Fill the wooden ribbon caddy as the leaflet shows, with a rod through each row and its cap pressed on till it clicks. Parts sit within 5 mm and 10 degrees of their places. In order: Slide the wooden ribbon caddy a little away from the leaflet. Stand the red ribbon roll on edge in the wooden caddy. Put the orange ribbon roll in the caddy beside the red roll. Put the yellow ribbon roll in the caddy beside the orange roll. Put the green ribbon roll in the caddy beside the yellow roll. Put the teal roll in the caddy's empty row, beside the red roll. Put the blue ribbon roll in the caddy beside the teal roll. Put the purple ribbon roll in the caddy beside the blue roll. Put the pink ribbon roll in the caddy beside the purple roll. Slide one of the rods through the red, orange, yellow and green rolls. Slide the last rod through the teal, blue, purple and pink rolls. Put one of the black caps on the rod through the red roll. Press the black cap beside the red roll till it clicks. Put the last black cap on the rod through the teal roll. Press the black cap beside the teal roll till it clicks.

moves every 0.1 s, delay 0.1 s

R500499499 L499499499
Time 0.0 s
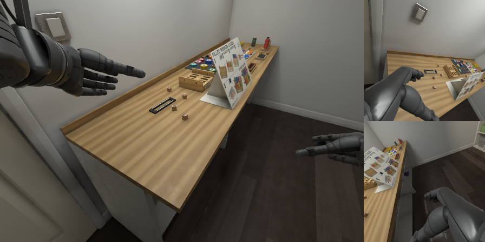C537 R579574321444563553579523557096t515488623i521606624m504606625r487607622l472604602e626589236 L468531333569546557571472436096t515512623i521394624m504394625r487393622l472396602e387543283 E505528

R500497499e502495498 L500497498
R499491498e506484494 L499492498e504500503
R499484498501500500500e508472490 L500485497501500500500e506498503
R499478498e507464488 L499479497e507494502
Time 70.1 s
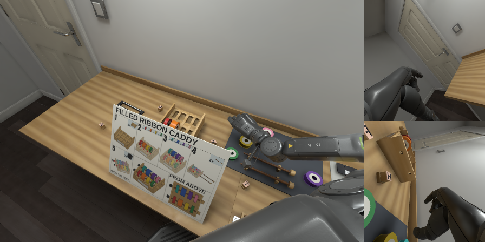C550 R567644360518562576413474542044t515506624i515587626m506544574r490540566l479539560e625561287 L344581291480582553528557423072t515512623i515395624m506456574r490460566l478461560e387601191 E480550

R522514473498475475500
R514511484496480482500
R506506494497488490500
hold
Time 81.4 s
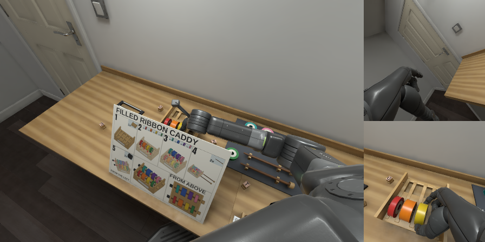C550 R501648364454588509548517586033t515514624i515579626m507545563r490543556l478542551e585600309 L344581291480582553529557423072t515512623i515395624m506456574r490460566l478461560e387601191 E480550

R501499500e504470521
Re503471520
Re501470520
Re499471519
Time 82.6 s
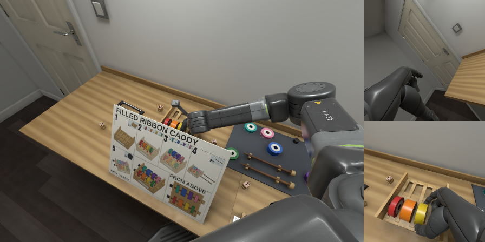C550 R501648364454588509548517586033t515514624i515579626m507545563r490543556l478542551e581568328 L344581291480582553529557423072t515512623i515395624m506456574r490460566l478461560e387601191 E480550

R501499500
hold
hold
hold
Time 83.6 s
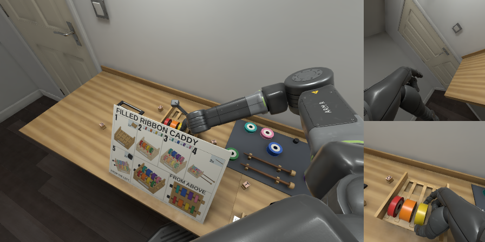C550 R501648364454589508548517586037t515511625i515582626m507545563r490543556l478542551e579565329 L344582291480582553529557423072t515512623i515395624m506456574r490460566l478461560e388601191 E480550

R501499500t500495500i500505500m500499502r500499502l500499501
Rt500496500i500504500m500499506r500498503l501498503
Rt500498500i500502500r501497504l501498506
Rm500500506r500499506l500500504
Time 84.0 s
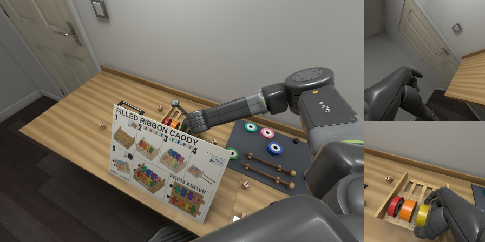C550 R501648364454589508548517586042t515508625i515586626m507544568r490540560l478540555e579565329 L344582291480582553529557423072t515512623i515395624m506456574r490460566l478461560e388601191 E480550

Rm500500506r500500504l500499502
R501499500r500500504l500500502
R501495500r500500502
R502484499r500500502e503489501
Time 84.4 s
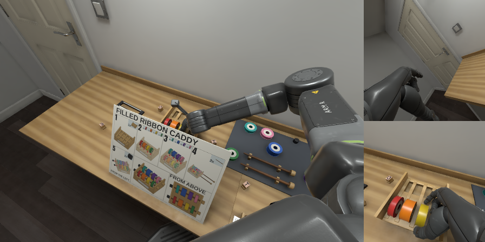C550 R501648364454589508548517586042t515508625i515586626m507544574r490540564l478540557e579564329 L344582291480582553529557423072t515512623i515395624m506456574r490460566l478461560e388601191 E480550

R505471499497502501500m500500501r500500502l501500501e509480500
R516464498487508502500
R528464496475515502500t500499500i500501500l500500501
R541474492468521502500l500499501
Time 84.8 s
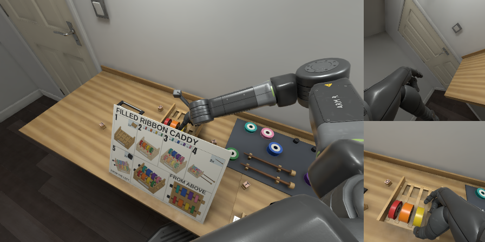C550 R507635363453588497557533575043t515507625i515586626m506544574r490540566l478540559e585556328 L344581291480582553529557423072t515512623i515395624m506456574r490460566l478461560e388601191 E480550

R548485488467524500500
R552495485467526499500
R551500484467528498500
R549504483468529497500e516500490
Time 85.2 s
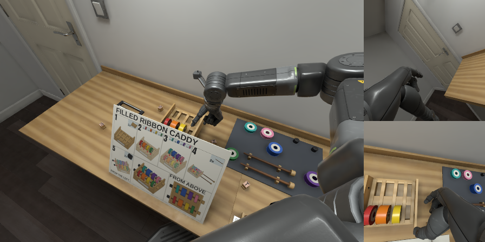C550 R523633357450584479575554539043t515507625i515587626m506544574r490540566l478539559e594552323 L344581291480582553528557423072t515512623i515395624m506456574r490460566l478461560e387601191 E480550

R547507482468530496500e512501492
R543508481469530495500
R540510481470530495500
R537511481470530495500
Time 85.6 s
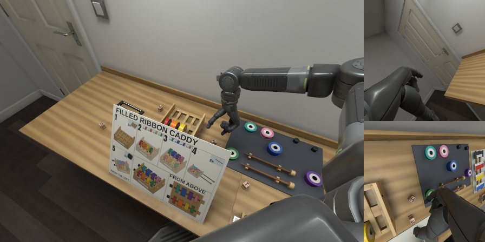C550 R539635350444576468583555485043t515507625i515587626m506544574r490540566l478539559e598554320 L344581291480582553529557423072t515512623i515395624m506456574r490460566l478461560e387601191 E480550

R535513482470529495500
R531514482470529495500
R528517482471529494500
R524520483471530494500
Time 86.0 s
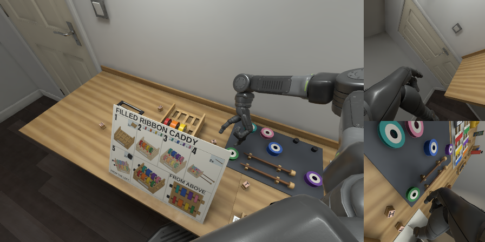C550 R552641342434566464568530433043t515507625i515587626m506544574r490540566l478539559e599559319 L344581291480582553528557423072t515512623i515395624m506456574r490460566l478461560e387601191 E480550

R520523485471529494500
R514523489475525494500
R509520493481520495500
R504513496489511497500
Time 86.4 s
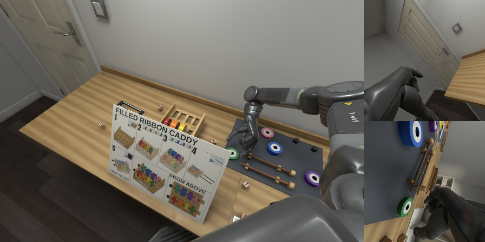C550 R557649339428560466544502410043t515507625i515587626m506544574r490540566l478539559e595569319 L344581291480582553528557423072t515512623i515395624m506456574r490460566l478461560e387601191 E480550

hold
hold
hold
hold
hold
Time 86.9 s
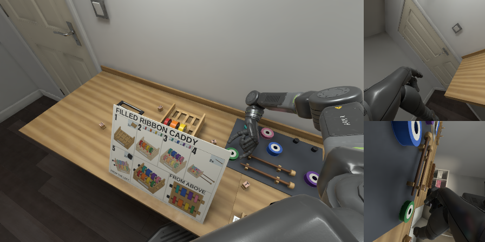C550 R557650338427560466543500410043t515507625i515587626m506544574r490540566l478539559e594571320 L344581291480582553528557423072t515512623i515395624m506456574r490460566l478461560e387601191 E480550

hold
hold
R500499500
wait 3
R500508501500501499500e494503503
R500516501e489508504
R499522501
R500522500
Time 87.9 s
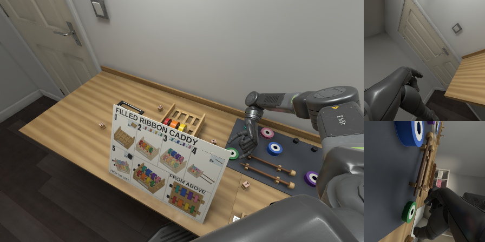C550 R557653339428560467542500409043t515507625i515587626m506544574r490540566l478539559e591573321 L344581291480582553528557423072t515512623i515395624m506456574r490460566l478461560e387601191 E480550

R500518500
R500513499t501501500i500499500
R500507500t501504500i500497500
R500504500t500504500
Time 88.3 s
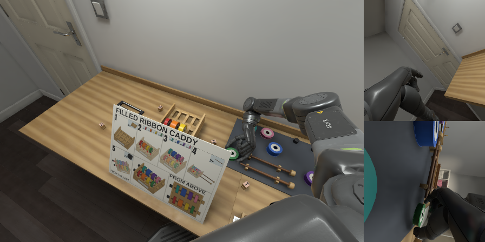C550 R557660339428560466542500409043t515507625i515586626m506544574r490540566l478539559e587578321 L344581291480582553529557423072t515512623i515395624m506456574r490460566l478461560e387601191 E480550

R500501500i500497500
Rt500503500i500496500
Rt500503500
Rt500503500i500496500
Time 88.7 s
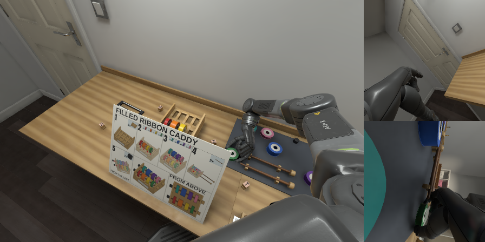C550 R556661339428560466542500409036t515512625i515582626m506544574r490540566l478539559e587578321 L344581291480582553529557423072t515512623i515395624m506456574r490460566l478461560e387601191 E480550

Rt500501500i500498500
Rt501507499i501493499m500500498r500500498l500500499
Rt501513498i501487498m500500497r500500497l501500497
Rt501515498i501486498m500500497
Rt501517498i501484498m500500497r500500497l501501497
Rm500500497r500500497l501501497
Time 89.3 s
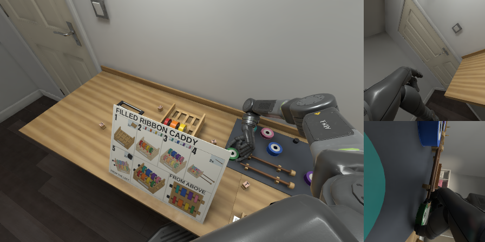C550 R556661339428560467542500409033t515514624i515579625m507544571r490540564l479539557e587578321 L344581291480582553528557423072t515512623i515395624m506456574r490460566l478461560e387601191 E480550

Rm500500497r500500497
Rm500500497r500500497l500500498
hold
Rm500500497r500501497l500500498
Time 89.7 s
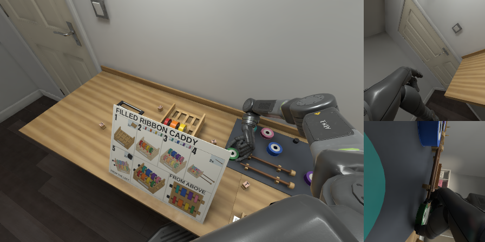C550 R556661339428560467542500409033t515514624i515579625m507544568r490540560l479540554e587578321 L344581291480582553528557423072t515512623i515395624m506456574r490460566l478461560e387601191 E480550

hold
R499495500501499501500m500500497l500501499
R499482500502497501500r499501498l500501499
R496466503506492501500
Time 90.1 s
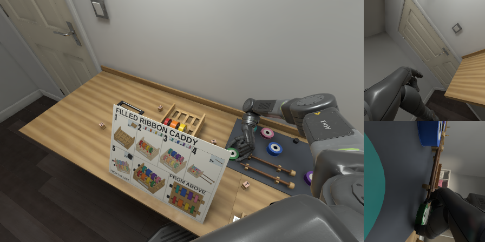C550 R556660339428560466543501409033t515514624i515579625m507544564r491541558l479540552e589576321 L344581291480582553528557423072t515512623i515395624m506456574r490460566l478461560e387601191 E480550

R489451507515483501500t500516498m500501499l500501499
R479443511523474502500e521450500
R469440515528470503500m500501499r500502499e513453502
R462441518529468504500e504458503
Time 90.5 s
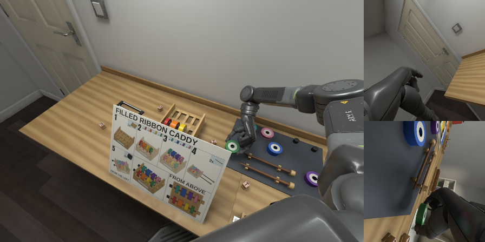C550 R551642342435566463562519424033t515514624i515579625m507545563r490542556l478541551e596560321 L344581291480582553528557423072t515512623i515395624m506456574r490460566l478461560e387601191 E480550

R458445520529469504500
R456450521529469504500
R455458520529469504500
R456464519529469504500
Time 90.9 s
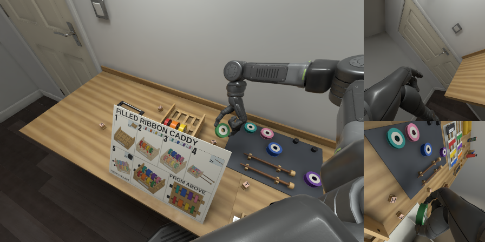C550 R537624349446577467583544467033t514514624i515579625m507545563r490543556l478541551e594549323 L344582291480582553529557423072t515512623i515395624m506456574r490460566l478461560e388602191 E480550

R457472518530470505500
R458480517530470505500
R461492515531470505500e490491505
R465503513531471504500e492495504
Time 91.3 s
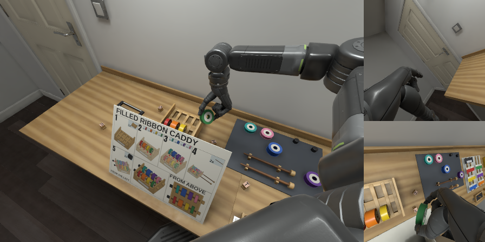C550 R519614357453586480582551526033t514514624i515579625m507545563r490543556l478541551e590544326 L344582291480582553529557423072t515512623i515395624m506456574r490460566l478461560e388602191 E480550

R471519510531471503500
R477534506530472502500
R485552502529472501500
R492561499526476500500
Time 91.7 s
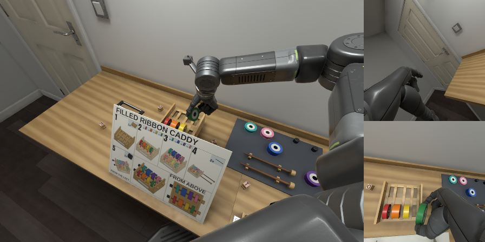C550 R510622361455589495565537567033t514514624i515579625m507545563r490543556l478541551e588548327 L344581291480582553529557423072t515512623i515395624m506456574r490460566l478461560e387601191 E480550

R498558497519481499500e496531501
R500544498513488498500e493523502
R502525499t502516498
R502511499503498499500
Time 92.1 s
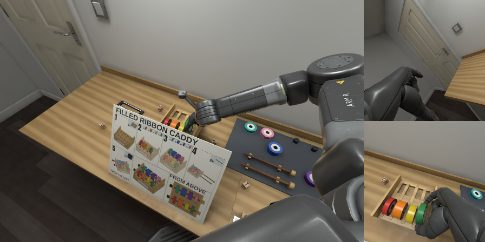C550 R508641360456590505547518586033t514514624i515579625m507545563r490543556l478541551e585557328 L344581291480582553528557423072t515512623i515395624m506456574r490460566l478461560e387601191 E480550

hold
hold
hold
hold
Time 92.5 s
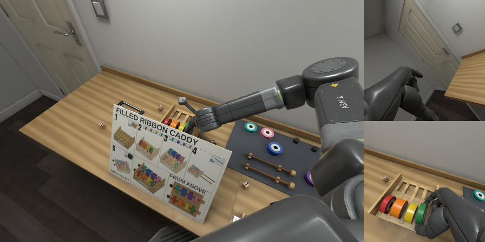C550 R508642360456590506547517587033t515514624i515579625m507545563r490543556l478541551e586557328 L344581291480582553529557423072t515512623i515395624m506456574r490460566l478461560e387601191 E480550

hold
R502500501
hold
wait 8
R500503500
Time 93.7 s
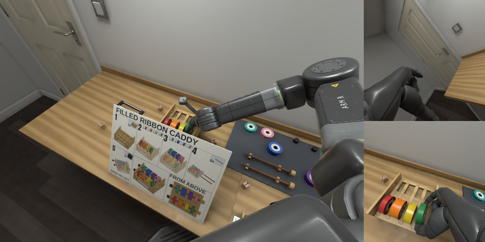C550 R508642361456590506547517587033t515514624i515579625m507545563r490543556l478541551e586557327 L344581291480582553529557423072t515512623i515395624m506456574r490460566l478461560e387601191 E480550

R500506500
R499509500
R499508501500501501500
R498506502
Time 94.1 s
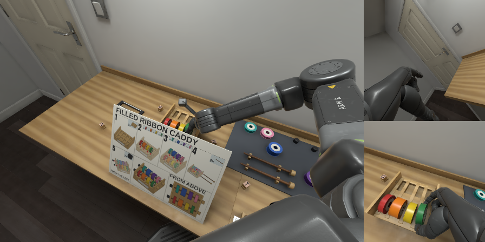C550 R508645361456590506547517587033t515514624i515579625m507545563r490543556l478541551e585559328 L344581291480582553529557423072t515512623i515395624m506456574r490460566l478461560e387601191 E480550

R497503502
R497502502500500500500
R500504500e500506499
R503505499502500500500e505511496
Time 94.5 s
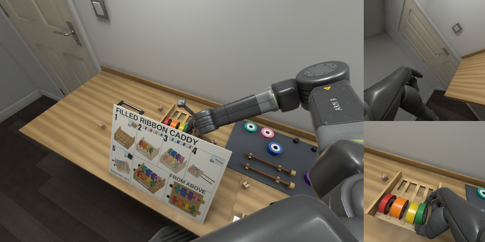C550 R507647361456590506547517586033t515514624i515579625m507545563r490543556l478541551e584561328 L344581291480582553529557423072t515512623i515395624m506456574r490460566l478461560e387601191 E480550

R505504497505499501500e508512494
R506503497507499502500e509510494
R506502497507499502500e508509494
Re505506496
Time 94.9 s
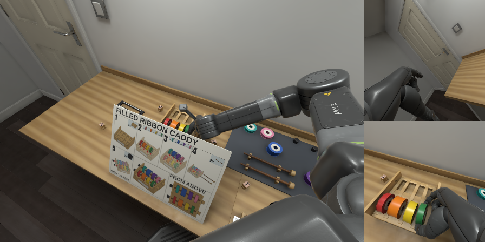C550 R509649360454588513546511588033t515514624i515579625m507545563r490543556l478541551e587565326 L344581291480582553529557423072t515512623i515395624m506456574r490460566l478461560e387601191 E480550

R502500498502500501500
hold
R501500500
hold
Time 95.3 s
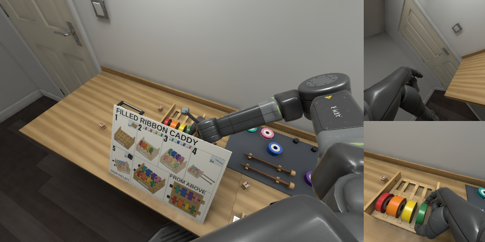C550 R509649360454588514546511588033t515514624i515579625m507545563r490543556l478541551e587566325 L344582291480582553529557423072t515512623i515395624m506456574r490460566l478461560e388602191 E480550

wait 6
Rt501511499i501489499
Rt500503500i500497500
Rt500499500i500501500
R501499500t500499500i500501500
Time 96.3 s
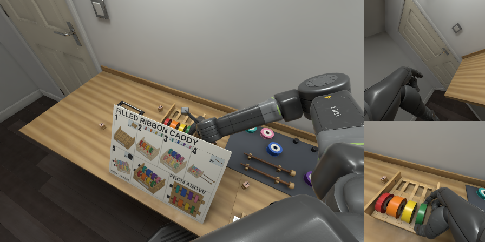C550 R509649360454588514546511588035t515513624i515580625m507545563r490543556l478541551e587566325 L344582291480582553529557423072t515512623i515395624m506456574r490460566l478461560e388602191 E480550

Rt500498500i500502500
Rt500498500i500502500
Rt500495500i500505500m500499502r500499502l500499501
Rt500496500i500504500m500499506r500498504l500499504
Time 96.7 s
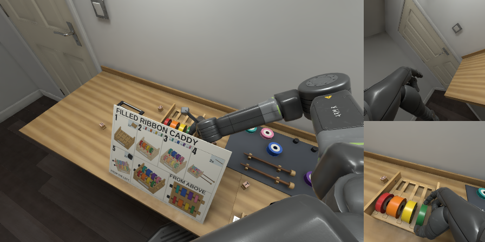C550 R509649360454588514546511588039t515510624i515584625m507545563r490543556l478541551e587566325 L344582291480582553529557423072t515512623i515395624m506456574r490460566l478461560e388602191 E480550

Rt500498500i500502500r500496505l501498504
Rm500500506r500498506l501499505
Rm500500506r500500504l500500502
Rr500501503l500500502
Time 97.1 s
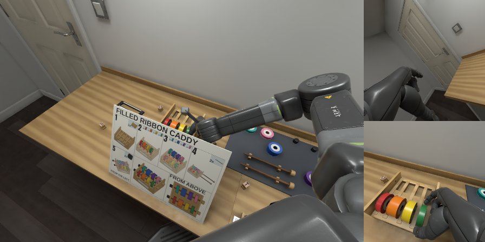C550 R509649360454588514546511588042t515508624i515586625m507544571r490540563l478540556e587566325 L344582291480582553529557423072t515512623i515395624m506456574r490460566l478461560e388602191 E480550

R501496500m500500503r500500502l500500502
R502485500497500502500r500500502
R507472499495500502500r500500502l500500502
R522463497496499500500e529473488
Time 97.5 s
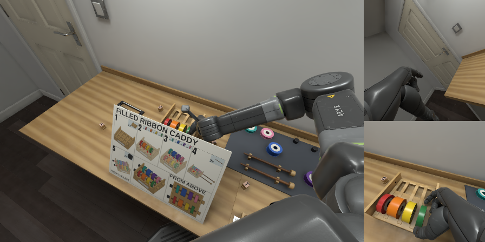C550 R510644360453587511546514588042t515508624i515586625m507544574r490540565l478540558e590563324 L344582291480582553529557423072t515512623i515395624m506456574r490460566l478461560e388602191 E480550

R540462494500497496500t500499500i500502500l501500501e540473478
R556470492502495492500e548476468
R565479491502494489500i500501500e550481460
R569486493501493486500t500499500
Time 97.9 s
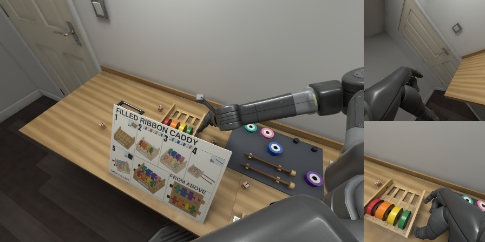C550 R528632358460591510542509590044t515507624i515587625m507544574r490541566l479540559e606554314 L344581291480582553529557423072t515512623i515395624m506456574r490460566l478461560e387601191 E480550

R570491495501492482500
R568495498500490478500
R567499503500489473500
R563503510498488468500
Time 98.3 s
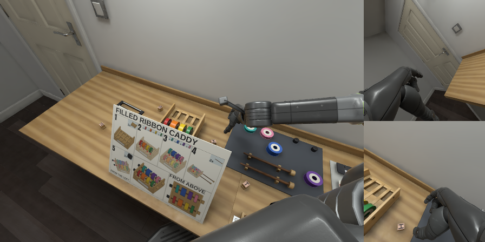C550 R554630357484598507532499595044t515506624i515587625m507544574r490541566l479540559e619551299 L344581291480582553528557423072t515512623i515395624m506456574r490460566l478461560e387601192 E480550

R557509518497488464500
R548515526496488462500
R540521532495488461500
R532528536494488462500
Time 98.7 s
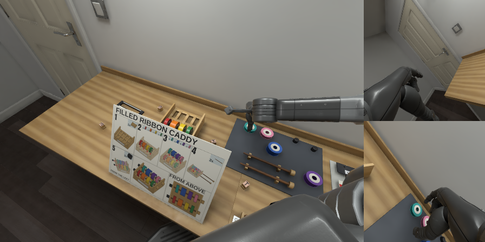C550 R575635365529596504515492599044t515506624i515587625m507544574r490541566l479540559e616552303 L344581291480582553528557423072t515512623i515395624m506456574r490460566l478461560e387601192 E480550

R526534535492489463500e462517542
R517537526492491469500e462520537
R509534516493493477500
R503522507496496487500
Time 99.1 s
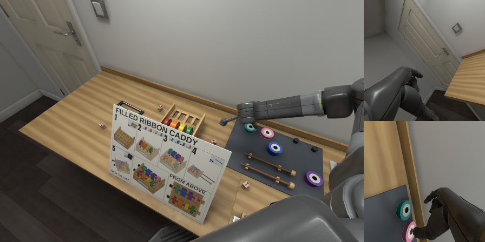C550 R584647375565576500500499600044t515506624i515587625m507544574r490541566l479540559e603558316 L344581291480582553529557423072t515512623i515395624m506456574r490460566l478461560e387601191 E480550

hold
hold
hold
hold
